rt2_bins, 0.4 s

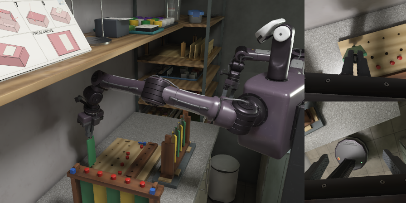R 441 -344 233, 5 29 -96, 11 -95 -28, 110. L 689 443 219, 26 2 -97, 6 -100 0, 7. Base. Camera -315 1049 828, 65 -66 -37, -71 -70 0

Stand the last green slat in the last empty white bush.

0 128 128 128 128 128 128 0 88 102 150 129 128 134 255 128 128 128
